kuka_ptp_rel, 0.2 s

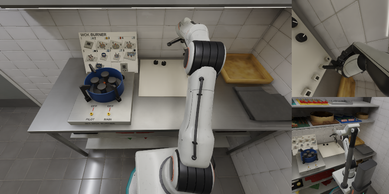R joints 12 42 66 -46 40 -3, 837 -256 153, -5 -49 -87, 99 -10 0, 6, tips 21 52 177, 34 79 178, 9 79 178, -14 58 81, -31 59 73. Torso joints 512. Base. Camera 17 149 711, 60 -6 -80, -10 -100 0

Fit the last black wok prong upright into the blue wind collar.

PTP_REL {A1 0.06, A2 -0.25, A3 -0.38, A4 0.42, A5 0.57, A6 -0.88}
GRIP(0.0)
SET_ring({ring_x 0.4, ring_y 1.7, ring_z -0.3})
SET_little({little_x -0.5, little_y 1.0, little_z -0.6})
